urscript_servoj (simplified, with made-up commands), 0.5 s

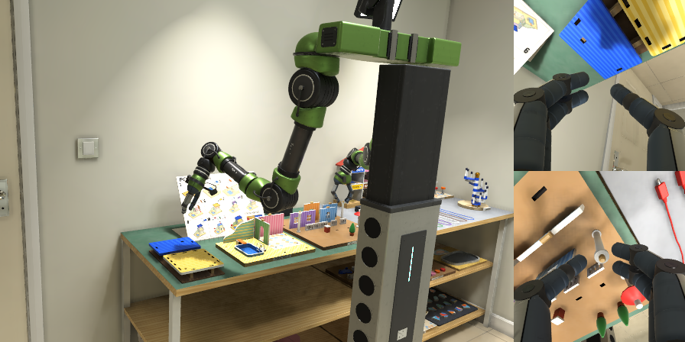R joints 33 40 46 35 -88 86, 617 -507 127, -5 -8 -100, -50 -86 9, 28, tips 0 -23 146, 12 22 147, -12 22 147. L joints 15 11 102 -38 -106 -66, 546 419 208, 40 15 -91, -66 73 -17, 24, tips 0 21 145, 12 -20 146, -12 -19 146. Torso joints 744. Base. Camera -938 1119 680, 81 -56 -19, -56 -83 5
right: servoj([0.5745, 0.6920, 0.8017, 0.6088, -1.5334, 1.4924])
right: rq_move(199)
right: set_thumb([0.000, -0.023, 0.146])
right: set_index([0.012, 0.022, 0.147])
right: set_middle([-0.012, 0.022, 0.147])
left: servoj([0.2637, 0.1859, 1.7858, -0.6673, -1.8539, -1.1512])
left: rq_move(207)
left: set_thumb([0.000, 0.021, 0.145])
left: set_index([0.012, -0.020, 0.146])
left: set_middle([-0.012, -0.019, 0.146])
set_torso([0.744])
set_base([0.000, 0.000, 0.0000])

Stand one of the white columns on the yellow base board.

right: servoj([0.5746, 0.7021, 0.7512, 0.6098, -1.4997, 1.4689])
right: rq_move(240)
right: set_thumb([0.000, -0.011, 0.146])
right: set_index([0.012, 0.012, 0.147])
right: set_middle([-0.012, 0.012, 0.147])
left: rq_move(206)
left: set_thumb([0.000, 0.022, 0.145])
left: set_middle([-0.012, -0.020, 0.146])
set_base([0.000, 0.000, 0.0001])
